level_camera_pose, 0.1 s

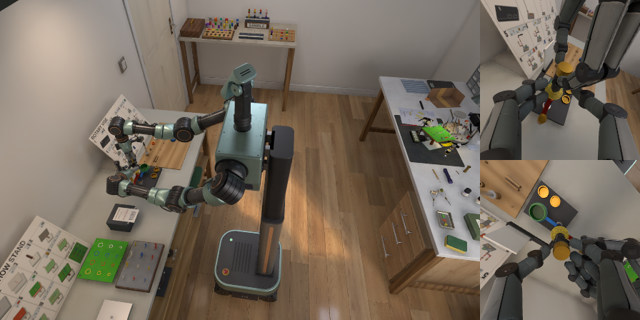R -580 1160 1022, 2 100 -3, 53 -4 -85, 29, tips 0 -24 145, 12 22 147, -12 23 147. L -575 1176 981, -3 50 86, 95 -25 18, 36, tips 0 27 146, 12 -26 147, -12 -26 146. Base. Camera 1384, 0 75 66, 100 0 0
R355790506502600497553496415029t500500500i500500500m500500500 L356794495497550586595475518036t500500500i500500500m500500500 B500500500

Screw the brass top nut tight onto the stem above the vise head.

R355790505502600497552496415019t500505500i500495500m500495500 L356796498497550586595475518036i500499500
